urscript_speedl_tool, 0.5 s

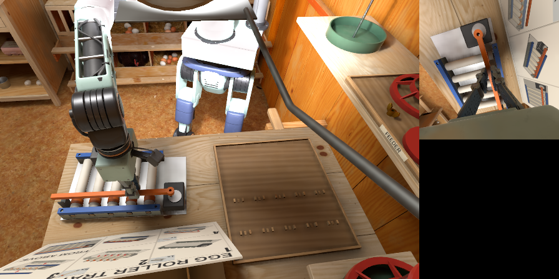R -170 575 293, 0 100 0, 7 0 -100, 11. Base. Camera 662, 3 78 62, 100 -4 0

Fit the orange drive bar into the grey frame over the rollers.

speedl(in_tool([0.000, 0.000, 0.028, 0.00, 0.00, 0.00]), a=5)
rq_move(255)
set_base([0.000, 0.000, 0.000])
